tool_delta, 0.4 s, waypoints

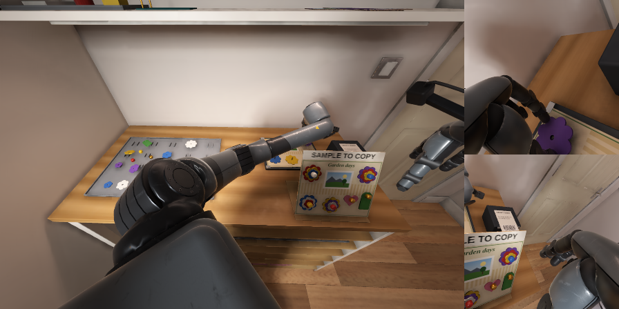R 360 234 197, 0 100 0, 81 0 59, 96, tips 17 -13 122, 29 106 123, 6 107 125, -18 107 121. L 370 486 610, -4 100 5, -50 2 -87, 22, tips 16 -19 123, 26 -70 125, 6 -45 64, -13 -42 57. Base. Head 54 44. Camera 534, 0 70 71, 100 0 0

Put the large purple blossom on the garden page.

R501500500 L500500504500500500485t501491499i499509498m500500500r500501501 B500500500
